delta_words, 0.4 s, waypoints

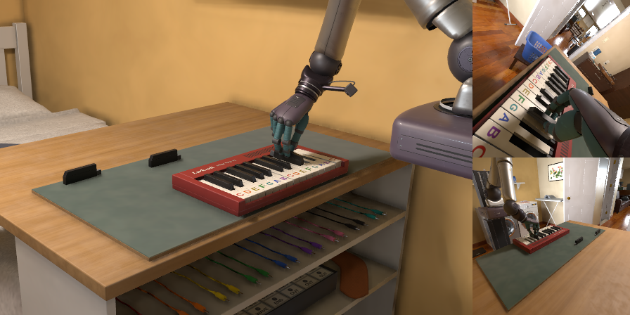R 138 430 1323, -11 99 5, -67 -4 -74, 6, tips 15 36 124, 24 57 125, 6 57 125, -10 43 56, -22 42 51. Base. Camera 496, 1 32 95, 100 -3 0

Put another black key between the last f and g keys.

R left 2 down 11 away 2 tipnear 3 tipright 3 close 6t500506498i500497499m500497498r500499500l501499500 B500500500
